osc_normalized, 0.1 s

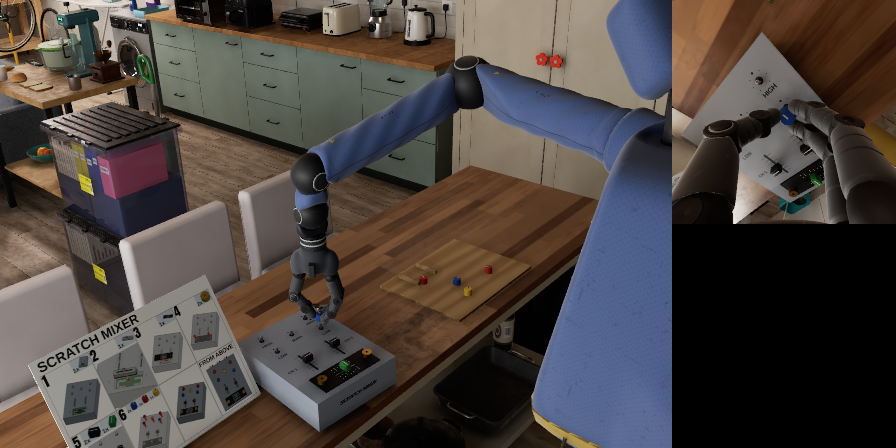R 785 32 127, 0 0 -100, -81 -59 0, 8, tips 0 -15 176, 15 15 177, -15 16 178. Base. Camera -264 1044 1087, 62 -64 -45, -74 -68 -5

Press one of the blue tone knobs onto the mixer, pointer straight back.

[0.007, 0.004, -0.012, -0.014, 0.010, 0.000, 1.00, 0.000, 0.000, 0.000, 0.000, 0.000, 0.000, 0.000, 0.000, 0.000, 0.000, 0.000, 0.000]
